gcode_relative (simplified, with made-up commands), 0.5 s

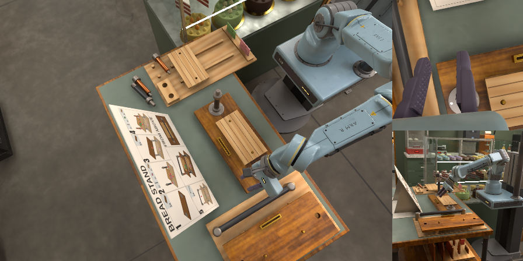R 655 321 138, 65 -9 -76, -2 -99 10, 31. Base. Camera 799 329 853, -11 -30 -95, -87 49 -5

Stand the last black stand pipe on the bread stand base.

G91 G1 X16.9 Y-98.0 Z60.2 A-3.5 B2.7 C1.0 S30.5
